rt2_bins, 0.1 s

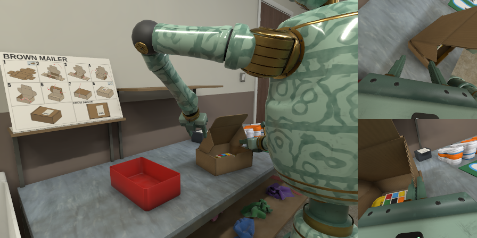R 467 -91 118, 98 1 -19, 1 -100 -1, 2. L 467 175 191, 40 -46 -79, -78 -62 -3, 59. Base. Camera -324 653 422, 89 -43 -17, -44 -90 -2

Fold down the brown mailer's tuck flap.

0 128 128 128 128 128 128 255 130 127 136 134 129 117 118 128 128 128
